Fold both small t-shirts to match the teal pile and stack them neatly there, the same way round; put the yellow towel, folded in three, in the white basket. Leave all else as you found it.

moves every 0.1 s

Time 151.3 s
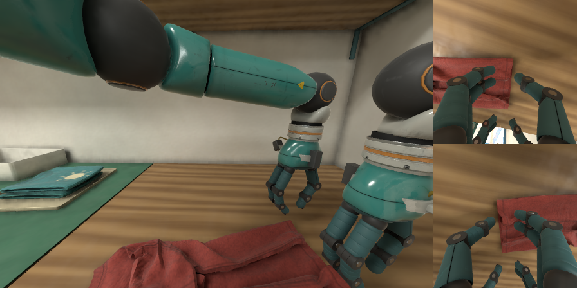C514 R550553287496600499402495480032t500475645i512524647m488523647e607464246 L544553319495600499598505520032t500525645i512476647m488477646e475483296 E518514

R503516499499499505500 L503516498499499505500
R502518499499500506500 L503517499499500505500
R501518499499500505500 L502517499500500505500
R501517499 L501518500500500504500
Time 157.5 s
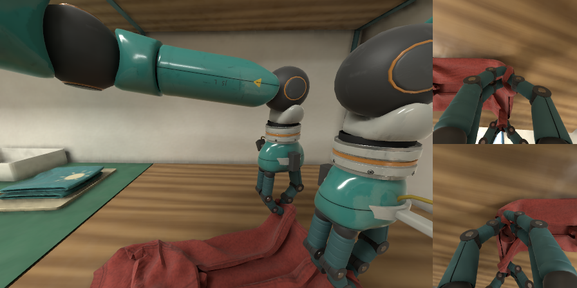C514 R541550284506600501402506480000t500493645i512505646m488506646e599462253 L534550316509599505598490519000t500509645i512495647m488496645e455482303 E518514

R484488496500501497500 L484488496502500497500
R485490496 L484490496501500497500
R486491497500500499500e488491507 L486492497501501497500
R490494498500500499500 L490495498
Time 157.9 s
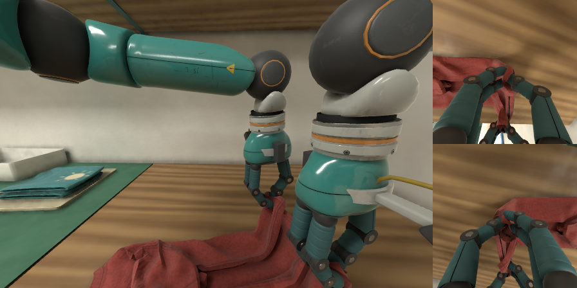C514 R535545283509600501402509481000t500493645i512505646m488506646e593458256 L528545315514599508597485518000t500509645i512496647m488497645e445479305 E518514

R493496499 L493496499500500499500
R496497500 L497497499
hold
R500501500500500500500 L500501499500500500500
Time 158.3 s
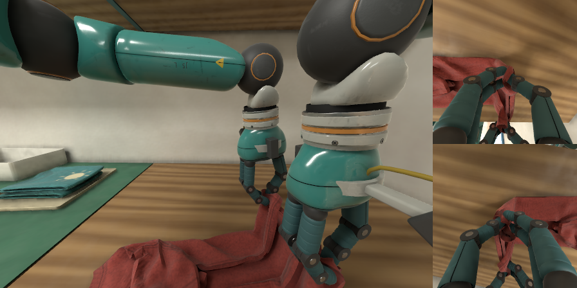C514 R532544282510599502402510481000t500493645i512505646m488506646e591457257 L526544314515599508597484518000t500509645i512496647m488497645e443479305 E518514

L500501500
hold
hold
L500501501
R502500502 L502500502 B498501500
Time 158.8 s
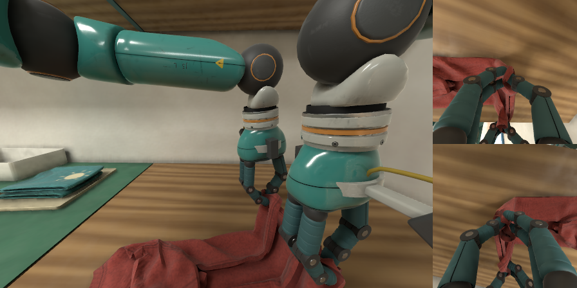C514 R533544282510599502402510481000t500493645i512505646m488506646e591457257 L526544314515598508597484518000t500509645i512496647m488497645e442479305 E518514

R503500504 L503500503 B496501501
R504500505 L504500505 B493502501
R505500506 L505500507 B491502501
R506500507 L507500508 B490503501
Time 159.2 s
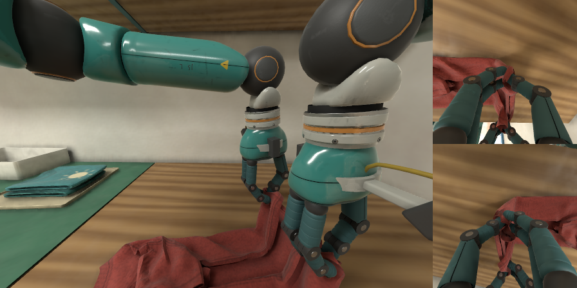C514 R534544285510599502402510481000t500493645i512505646m488506646e592457257 L528544316515599508597484518000t500509645i512496647m488497645e444479305 E517514

R507500509500501499500 L508500509 B489503502
R508501510 L509500510500501500500 B488504502
R509501511 L509500511 B486504502
R510500512 L510500512 B485504502
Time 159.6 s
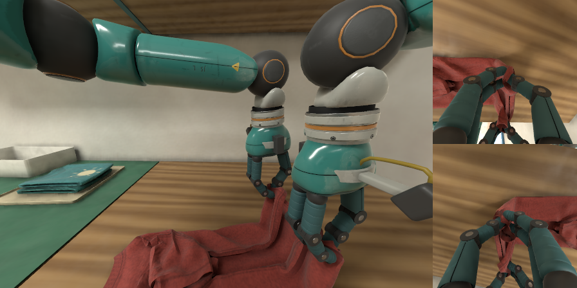C514 R538544289511599501402511482000t500493645i512505646m488506646e593458256 L532544321515599508597484517000t500509645i512496647m488497645e449479304 E517514

R510500512 L510500512 B485504502
R510500512501501500500 L511500512 B485504502
R510500513 L511501513501501500500 B484504502
R510500512 L510500513 B485504502
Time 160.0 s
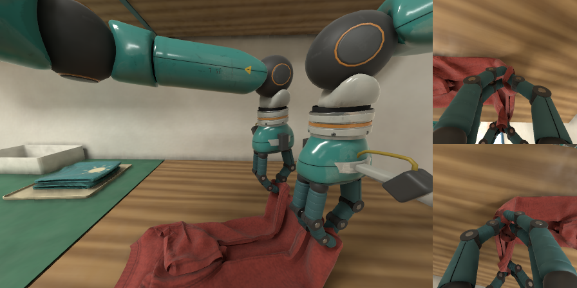C514 R542544294511599502402511483000t500493645i512505646m488506646e595459256 L536544326515599508597484517000t500509645i512496647m488497645e455479303 E518514

R510500511 L510500512 B485504502
R509500511 L510500511500500499500 B486504502
R508501510 L509501510 B487504502
R507500509500501500500 L507500510 B489504502
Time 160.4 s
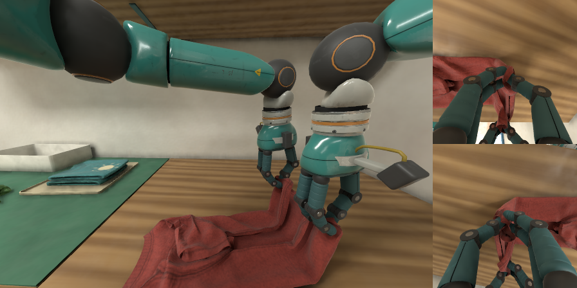C514 R546544299511599502402511483000t500493645i512505646m488506646e596460255 L540544331516598508597483516000t500509645i512496647m488497645e460480302 E518514

R506500508 L506500507 B491503502
R505500507 L505500506 B492502501
R504501505 L505501505 B494501501
R503501502 L504500503 B496501500
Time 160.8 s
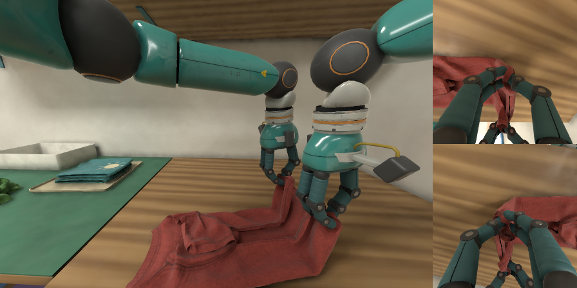C514 R548544302511599502402511484000t500493645i512505646m488506646e596460255 L543544334516598508597483516000t500509645i512496647m488497645e464480301 E518514

hold
L500500501500501500500
R500500501
hold
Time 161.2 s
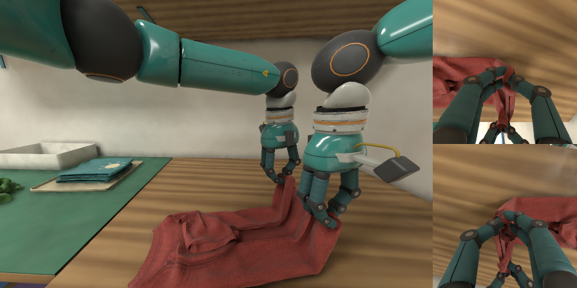C514 R549544302511599502402511484000t500493645i512505646m488506646e596461255 L543544334516598508597483515000t500509645i512496647m488497645e464480301 E518514

L500500500
hold
hold
R497499499 L498499499
R494497498 L495497498
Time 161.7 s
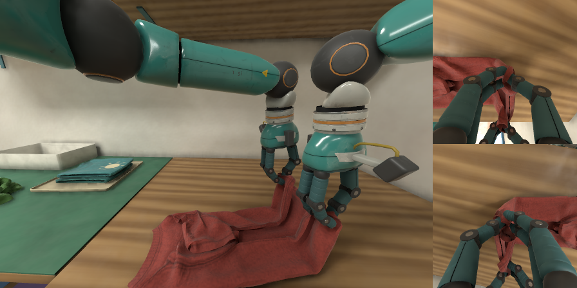C514 R548544302511599502402511484000t500493645i512505646m488506646e596460255 L543544334516598508597483515000t500509645i512496647m488497645e464480301 E518514

R490494498500501500500 L492495498500501499500
R487493497 L490493497500501498500
R484491496500501500500 L488491496500501498500
R483490495500501500500 L486490496500501498500
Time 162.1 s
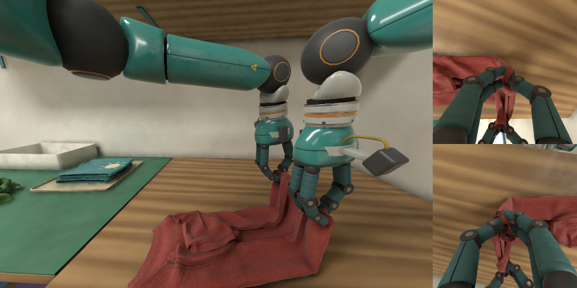C514 R543541301511599502402511485000t500493645i512505646m488506646e593459257 L539541333518598508597481514000t500509645i512496647m488497645e457478303 E518514

R481489495500501500500 L485489496500502498500
R481488496500502500500 L485489496
R482488496 L485488496499501498500
R482488496500501500500 L484488496499501498500
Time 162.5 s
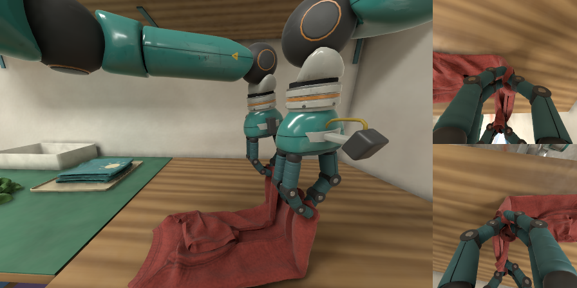C514 R535536299511599502401511487000t500493645i512505646m488506646e589456259 L532536331521597508597478512000t500509645i512496647m488497645e448476305 E518514

R482487497500502500500 L484488496500502498500
R482486497 L484487496500502498500
R483485497e488489503 L484485497
R484483497500502500500e488488502 L484483497499501498500
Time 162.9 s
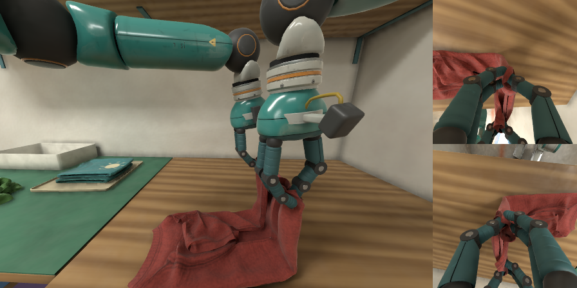C514 R528530297511599502401511489000t500493645i512505646m488506646e584453260 L525530329524597507596476510000t500509645i512496647m488497645e439474305 E518514

R483482497e488489502 L484482497500502498500
R483484497499502500500e488491502 L483484497500502498500
R484489498 L483489498499502498500
R484494498500501500500 L483494498
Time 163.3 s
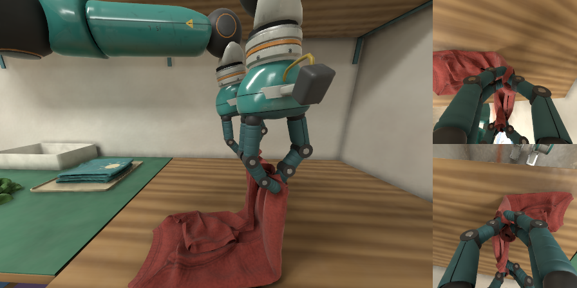C514 R520524296511599500401511491000t500493645i512505646m488506646e578449262 L518523328527596506596472507000t500509645i512496647m488497645e430471305 E518514

R483502498501501499500 L483502498499501498500
R482508498500501498500 L482508498499501497500
R482513498500501497500 L482513499498501497500
R482516498500501497500 L482516499498501498500
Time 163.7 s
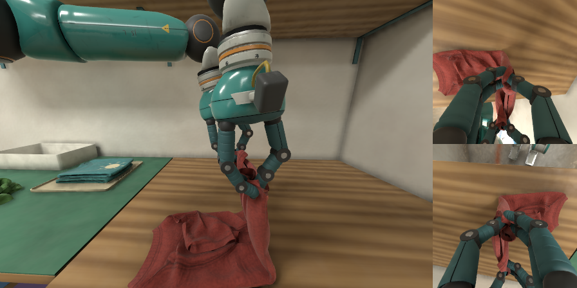C514 R513526295514599501401514493000t500493645i512505646m488506646e571451264 L511526327530595504595469507000t500508645i512496647m488497645e421473303 E517514

R482517498 L483517498499501497500
R483518499501500498500 L482518498499501497500
R483517499501500497500 L482517498499501497500
R483516499 L483516499499501497500
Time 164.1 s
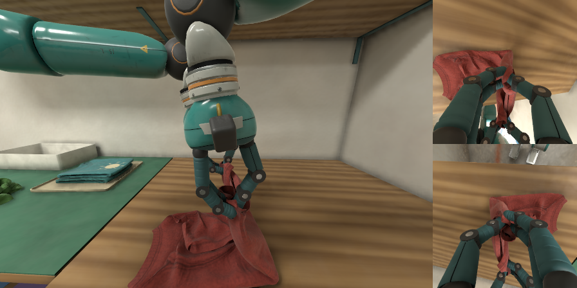C514 R505534295517598501402517494000t500493645i512505646m488506646e562455267 L503534327535594502594465506000t500508645i512496647m488497645e412478301 E518514

R483515499500500498500 L483515499500500497500
R484515499e478507503 L483516499500500497500
R484515498501500498500e478507503 L484516499500500497500
R484515499501500498500e479509502 L484516499500500497500
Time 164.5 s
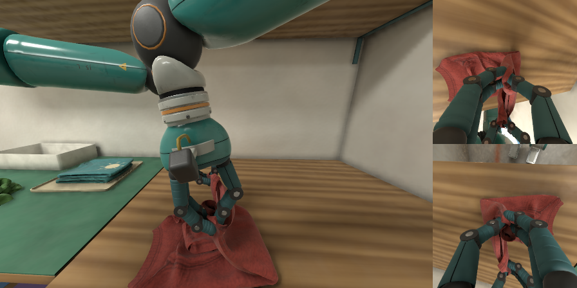C514 R498540294520598501402520494000t500493645i512505646m488506646e553459269 L496540326539592502592461506000t500508645i512496647m488497645e404481297 E518514

R484516499500500498500e479512502 L484516499500500497500
R484515499500500498500e479511501 L484514499501500497500
R484517499500500498500e479512500 L484516498500500497500
R484516499 L484516499500500497500
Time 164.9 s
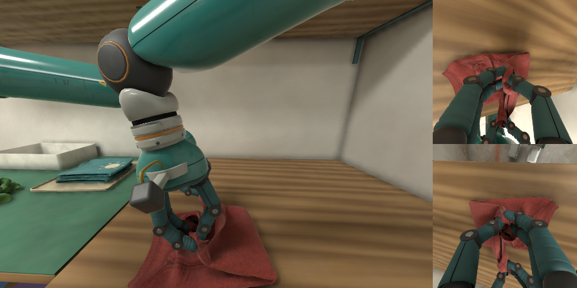C514 R492547294523597501403523494000t500493645i512505646m488506646e544464269 L490547326543590502590457505000t500508645i512496647m488497645e397483294 E518514

R484515499501500498500 L484515500500500497500
R484516499 L484516499500500497500
R484516500500500498500 L484516499500500497500
R484516500500500498500 L484516499500500497500
